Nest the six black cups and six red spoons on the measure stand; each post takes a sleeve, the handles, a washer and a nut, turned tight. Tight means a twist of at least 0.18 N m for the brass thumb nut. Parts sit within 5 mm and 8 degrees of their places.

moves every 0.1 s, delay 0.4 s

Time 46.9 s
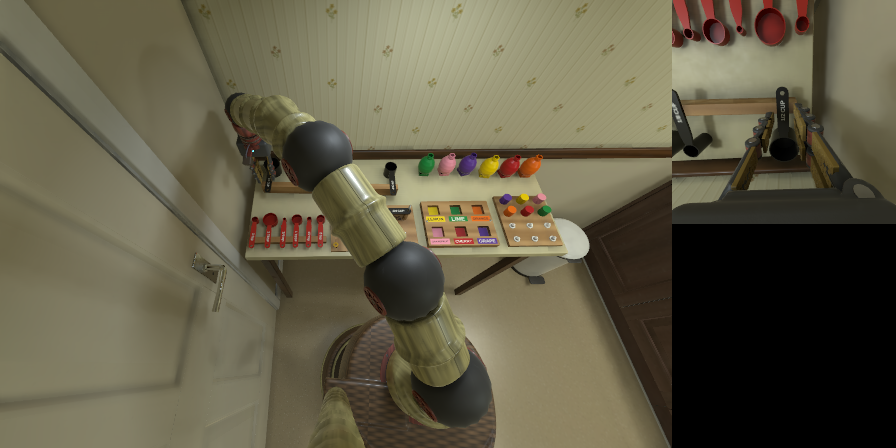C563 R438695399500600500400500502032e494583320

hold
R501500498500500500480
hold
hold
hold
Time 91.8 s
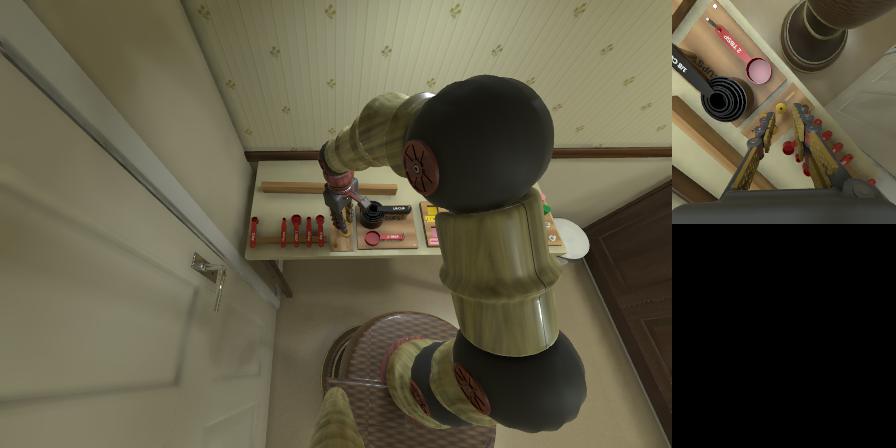C563 R507688349509599493436501424029e528544288

R455514503500526501500
R471522501500517502500
R485525500501509502500
R496521499
R500514499
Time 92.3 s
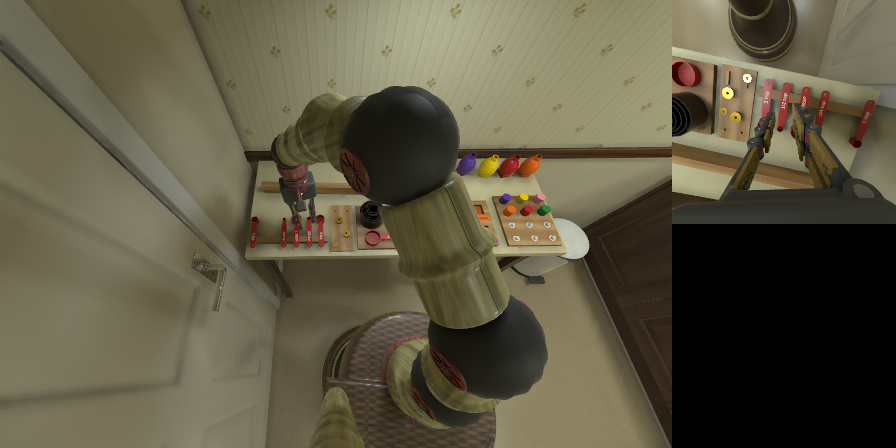C563 R473689353503599489402501480029e514551294

R501506499
hold
R500499499
hold
hold
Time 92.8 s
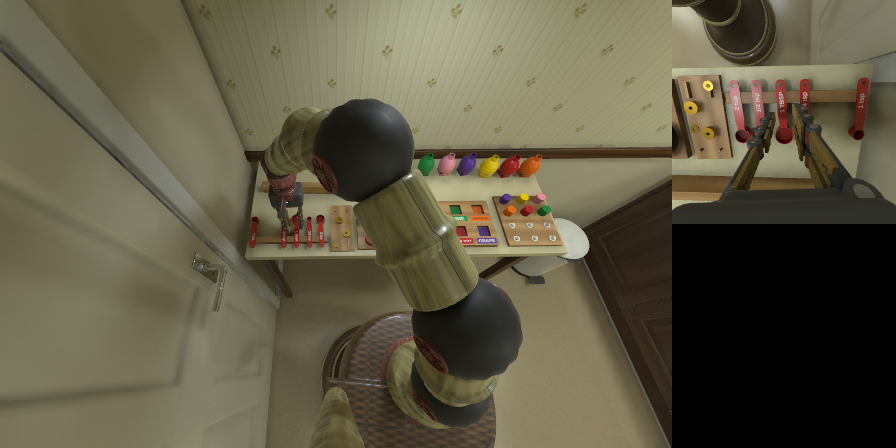C563 R465700353500599489400500497028e508558299

hold
R502505498500499500500
R504512497500497500500
R503514497
R502510498500499500500
R501504499
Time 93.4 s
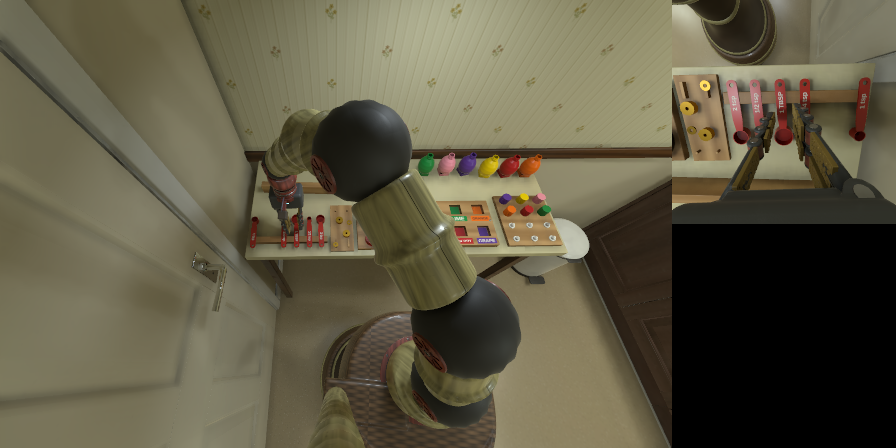C563 R465701353500599489400500496029e508558300

hold
hold
R501498499500500500483
hold
hold
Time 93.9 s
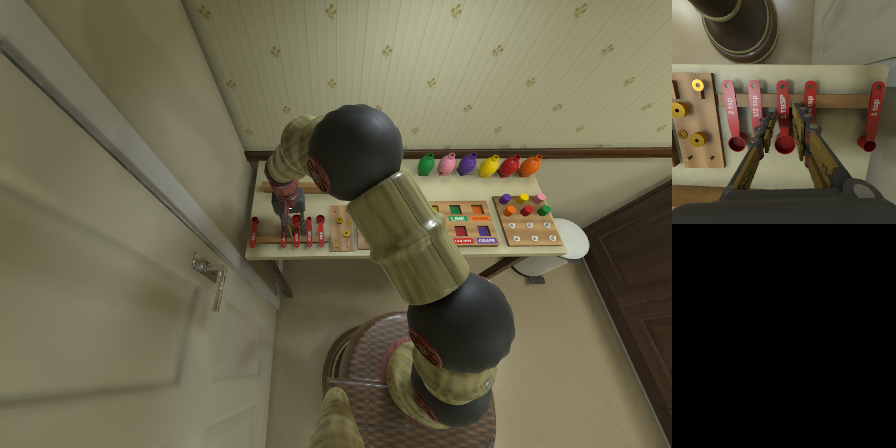C563 R465707352501599489400500494029e506561302

hold
hold
hold
hold
hold
R500498499500500500493
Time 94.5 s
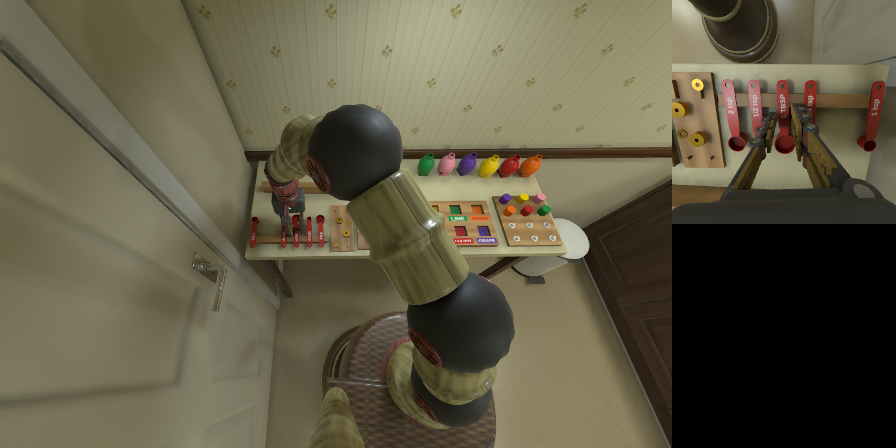C563 R465707353501599489400500494021e506561302

R500498499500500500504e495500504
Re497500504
hold
hold
hold
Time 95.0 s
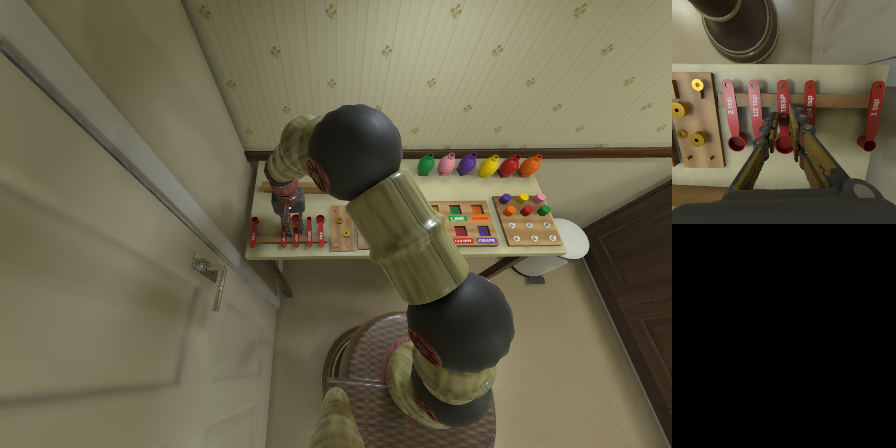C563 R465707353501599489400500494017e506561302

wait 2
R501489499
R501478499
R503463499501499500500
R508456498500496500500
R526461497500486500500
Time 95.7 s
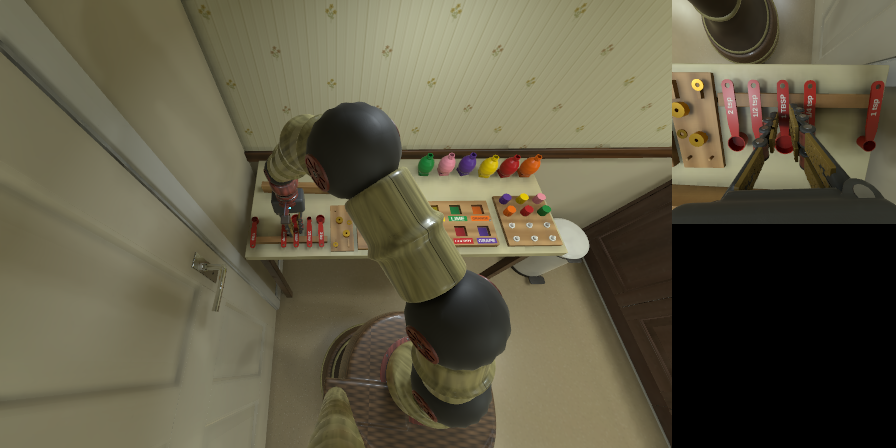C563 R465707353501599489400500494017e506561302

R545475495499476500500
R557488494499470500500
R560495494499467499500
R560499493500467499500
R560500493500467499500
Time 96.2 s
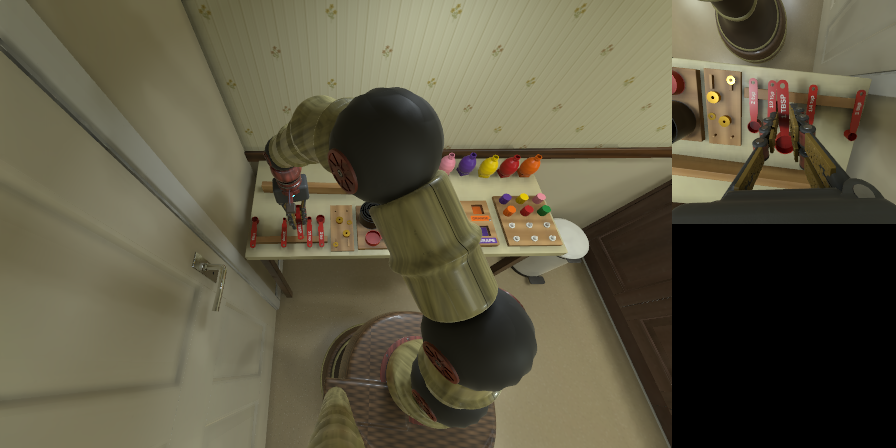C563 R470690352501599490401500485017e513551295

R560499493500467499500
R560499494500466499500
R560499494500466499500
R559499494500467499500
R554499494500470499500
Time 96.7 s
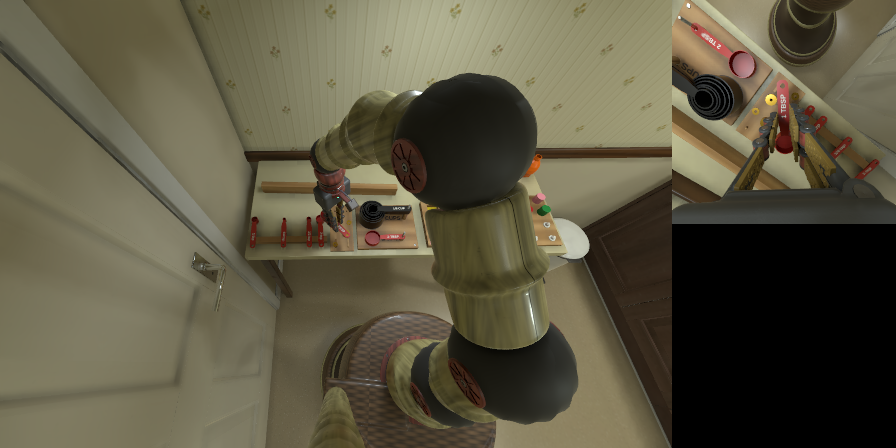C563 R500688350506599492425499433017e527544289

R547500494500474499500
R538502495500479499500
R529504496500484499500
R518507498500490499500
R508509499500495500500
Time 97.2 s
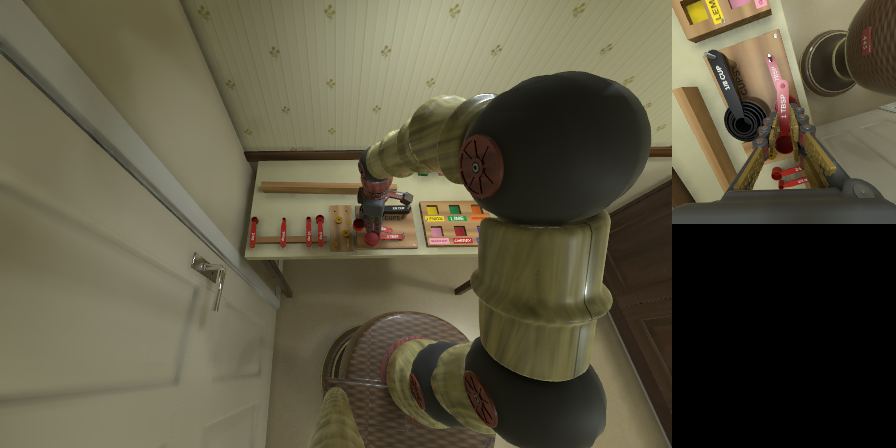C563 R532688347510599498480500402017e539540283

R503506499
hold
hold
R501498498
hold
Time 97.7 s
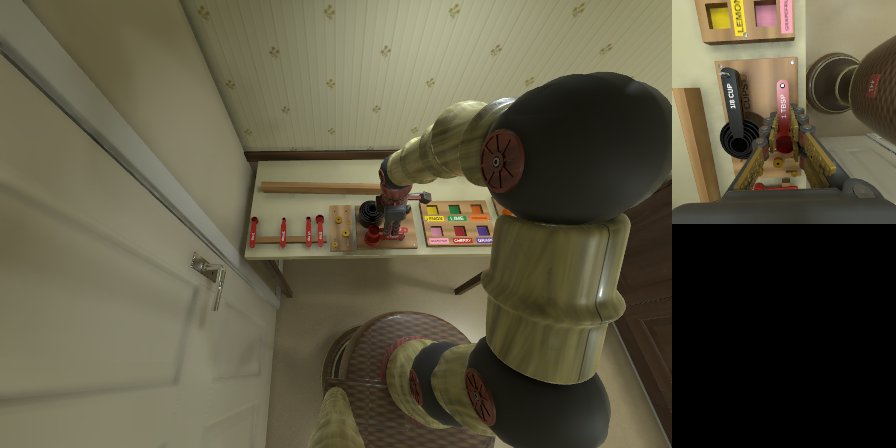C563 R542692346511599500501500400017e543540283

hold
R501504499
R501509499
R501513499
R500513499
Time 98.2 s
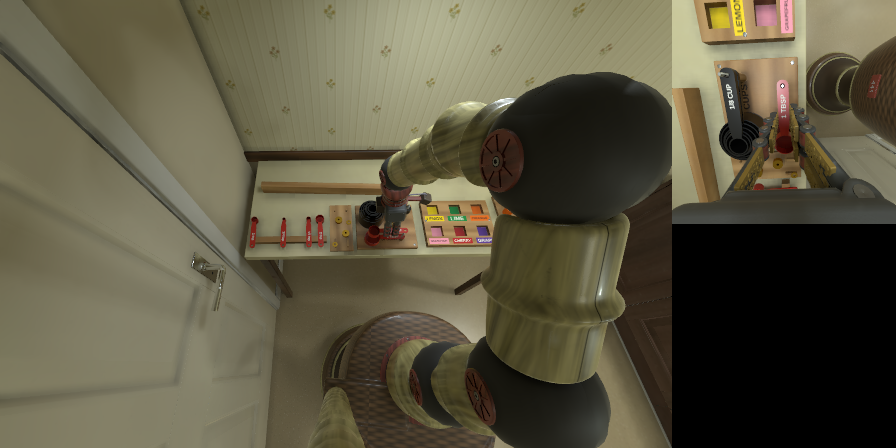C563 R542692346511599500501500400017e543540283

R500511499
R501508499
R501507499
R501507498
R500506499
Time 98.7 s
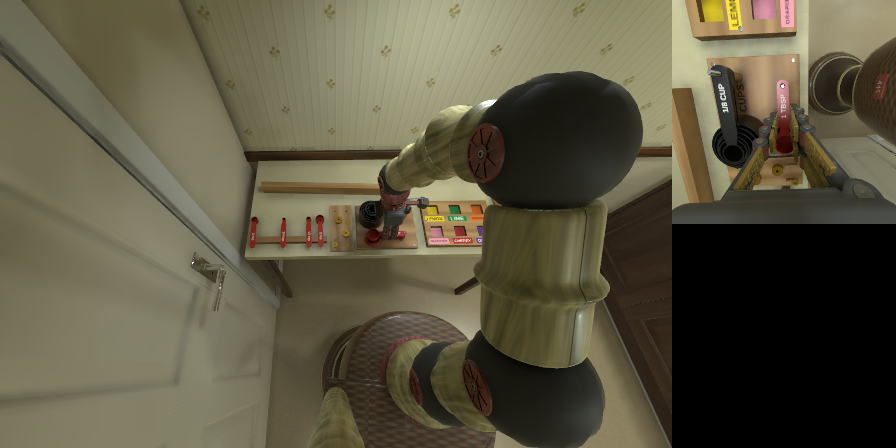C563 R542698346511599500501499400017e543542287

R500505499
R501503499
R501500499501500500511
hold
R501498498500500500500
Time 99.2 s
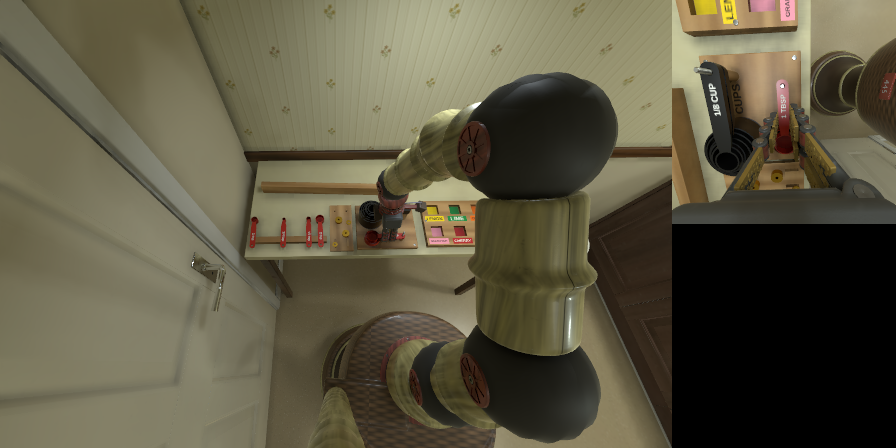C563 R542702346511599500500500400017e542545291

hold
hold
hold
hold
hold
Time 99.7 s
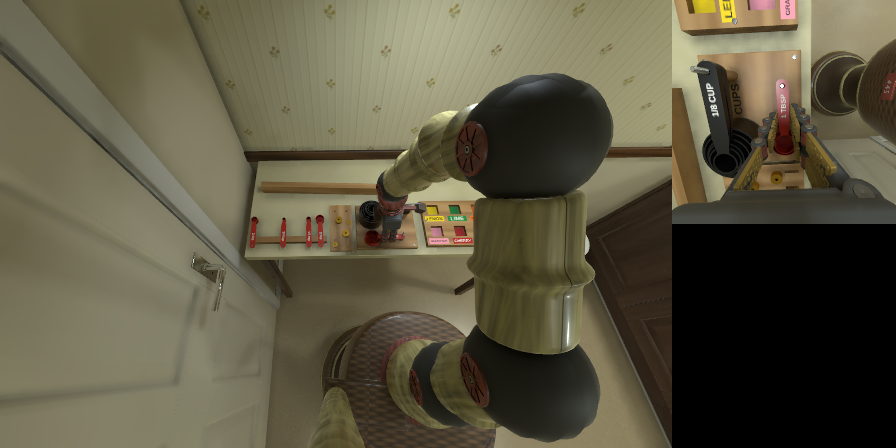C563 R542703346511599500501500400023e542545291

R501490499
R500479500500501500500
R495467501500505500500
R487463500500510500500
R475472502500520500500
R464487504500528500500
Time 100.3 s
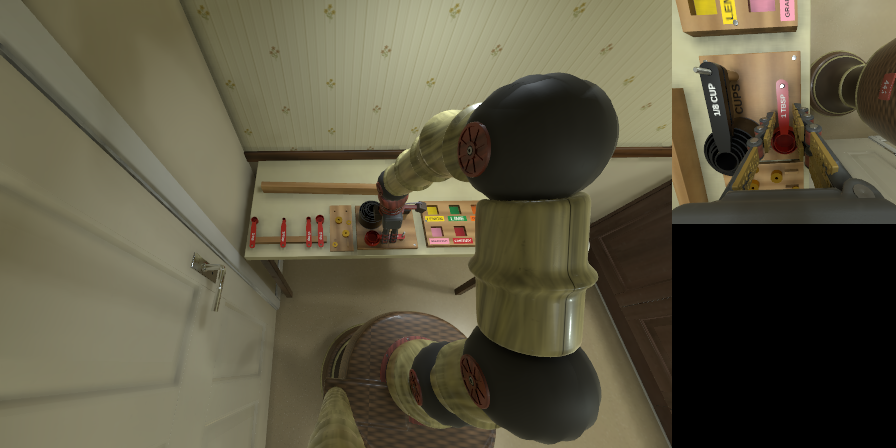C563 R542701346511599500500500400029e542545290

R458497506500532500500
R458500505500533500500
R458500504500534500500
R459499503500533501500
R458499503500533501500
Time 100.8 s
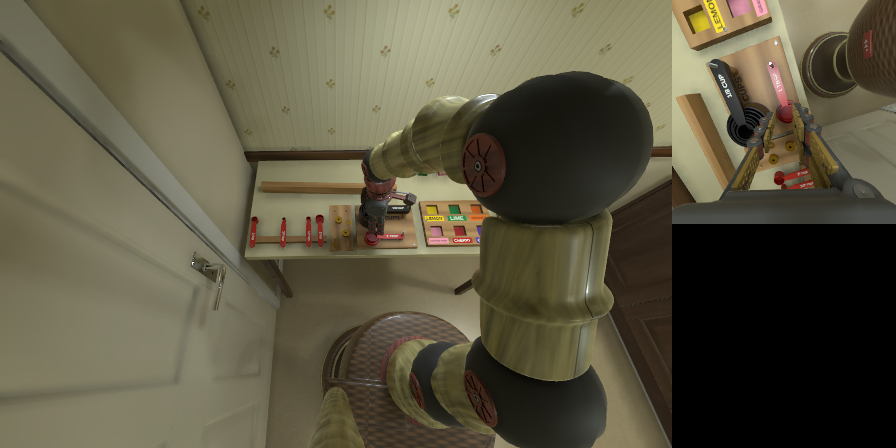C563 R530688348511599497468501405029e539540284

R458499504500533501500
R458499505500533501500
R459501505500533501500
R461508504500531501500
R466516503501527501500
